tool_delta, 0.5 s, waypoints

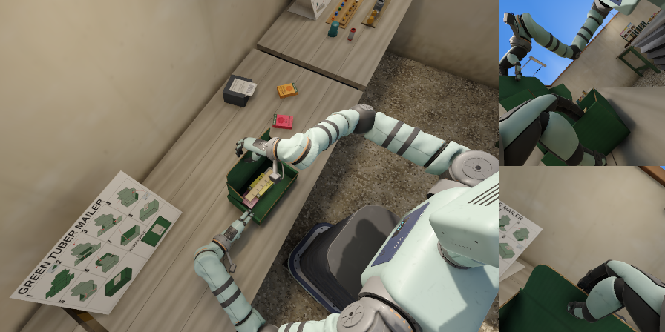R -47 647 314, -41 91 0, -73 -33 59, 15, tips 13 26 105, 18 53 105, 3 53 105. L -51 869 154, 33 83 45, -50 56 -66, 63, tips 13 -2 104, 18 -78 105, 4 -78 105. Base. Camera 937, -4 92 40, 100 4 0

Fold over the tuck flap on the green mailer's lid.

R500500500500500500485t500509500i500491500m500491500 L500502503498500500484t500500500i500507501m501506501 B500500500
